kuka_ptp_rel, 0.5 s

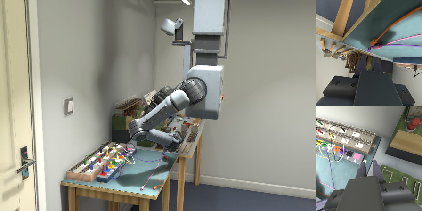R joints -3 67 -3 121 -55 -18 76, 473 -329 197, 56 32 -77, 51 -86 0, 22. L joints 54 2 -126 105 22 -58 -114, 247 -206 59, 44 -65 -62, 83 56 0, 22. Torso joints 640. Base. Camera -160 1652 735, 24 -95 -20, -97 -25 3

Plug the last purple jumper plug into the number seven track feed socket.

R: PTP_REL {A1 -0.06, A2 0.05, A3 0.07, A4 0.00, A5 0.00, A6 0.05, A7 0.00}
L: PTP_REL {A1 -0.75, A2 -0.94, A3 1.29, A4 -2.11, A5 -1.58, A6 0.59, A7 0.61}
